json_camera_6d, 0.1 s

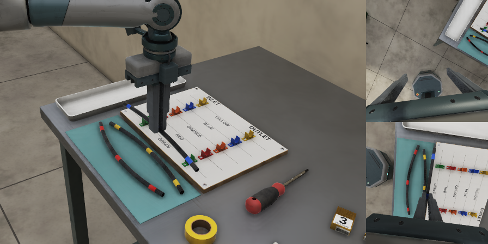R -55 6 923, -5 84 54, 82 -28 51, 8. L -502 -208 869, -5 83 55, 95 20 -22, 128. Camera 600, 5 -83 -55
{"right": {"position": [-0.055, 0.006, 0.923], "rotation": [-0.575, -0.470, 0.669, 0.816, -0.277, 0.507], "gripper": 0.008}, "left": {"position": [-0.502, -0.208, 0.869], "rotation": [0.294, -0.517, 0.804, 0.954, 0.204, -0.217], "gripper": 0.128}}

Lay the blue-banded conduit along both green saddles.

{"right": {"position": [-0.036, -0.007, 0.947], "rotation": [-0.581, -0.476, 0.660, 0.813, -0.289, 0.506], "gripper": 0.006}, "left": {"position": [-0.502, -0.208, 0.869], "rotation": [0.293, -0.517, 0.804, 0.955, 0.203, -0.218], "gripper": 0.128}}
